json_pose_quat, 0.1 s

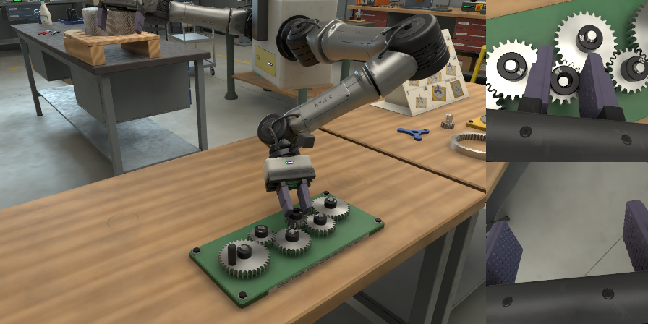R 542 45 355, 25 38 -89, 92 -37 10, 94. L 256 667 69, 7 81 -58, 100 -9 0, 26. Base. Camera 551 1290 493, -26 -87 -43, -96 29 -1
{"right": {"position": [0.542, 0.045, 0.355], "rotation": [0.088, -0.800, -0.553, -0.216], "gripper": 0.094}, "left": {"position": [0.256, 0.667, 0.069], "rotation": [0.308, -0.655, -0.601, -0.338], "gripper": 0.026}, "base": [0.000, 0.000, 0.000]}

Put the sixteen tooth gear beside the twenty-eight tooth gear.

{"right": {"position": [0.543, 0.045, 0.355]}, "left": {"position": [0.256, 0.667, 0.064], "gripper": 0.014}}
